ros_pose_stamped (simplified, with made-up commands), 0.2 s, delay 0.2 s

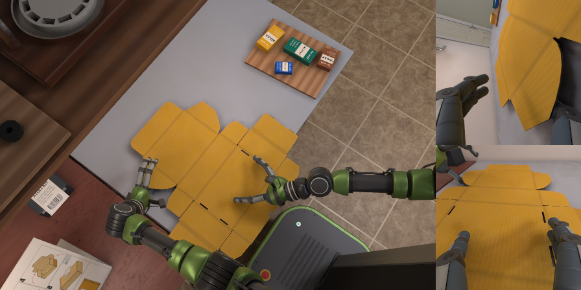R 413 -44 785, 85 8 -52, 13 -99 6, 126, tips 0 -75 146, 12 74 147, -12 74 147. L 678 113 801, 32 -89 -33, -22 27 -94, 66, tips 0 42 145, 12 -41 147, -12 -41 147. Base. Camera 330 244 1994, 18 -26 -95, -81 -59 0
right_pose: {position: {x: 0.4129, y: -0.0443, z: 0.7848}, orientation: {x: -0.870, y: -0.073, z: -0.488, w: 0.007}}
right_gripper: {position: 0.1261}
right_thumb: {thumb_x: 0.0000, thumb_y: -0.0755, thumb_z: 0.1456}
right_index: {index_x: 0.0115, index_y: 0.0737, index_z: 0.1467}
right_middle: {middle_x: -0.0115, middle_y: 0.0740, middle_z: 0.1466}
left_pose: {position: {x: 0.6778, y: 0.1126, z: 0.8010}, orientation: {x: -0.186, y: 0.795, z: -0.574, w: 0.070}}
left_gripper: {position: 0.0659}
left_thumb: {thumb_x: 0.0000, thumb_y: 0.0421, thumb_z: 0.1448}
left_index: {index_x: 0.0115, index_y: -0.0409, index_z: 0.1467}
left_middle: {middle_x: -0.0115, middle_y: -0.0409, middle_z: 0.1467}
base: {forward: 0.0000, left: 0.0000, turn_left: 0.000}

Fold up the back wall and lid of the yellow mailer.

right_pose: {position: {x: 0.4211, y: -0.0463, z: 0.7580}, orientation: {x: -0.855, y: -0.074, z: -0.513, w: 0.004}}
right_thumb: {thumb_x: 0.0000, thumb_y: -0.0754, thumb_z: 0.1456}
right_index: {index_x: 0.0115, index_y: 0.0736, index_z: 0.1468}
right_middle: {middle_x: -0.0115, middle_y: 0.0736, middle_z: 0.1468}
left_pose: {position: {x: 0.6777, y: 0.1127, z: 0.8010}, orientation: {x: -0.185, y: 0.795, z: -0.573, w: 0.070}}
left_gripper: {position: 0.0662}
left_thumb: {thumb_x: 0.0000, thumb_y: 0.0421, thumb_z: 0.1458}
left_index: {index_x: 0.0115, index_y: -0.0406, index_z: 0.1464}
left_middle: {middle_x: -0.0115, middle_y: -0.0406, middle_z: 0.1464}
base: {forward: -0.0001, left: 0.0001, turn_left: 0.000}
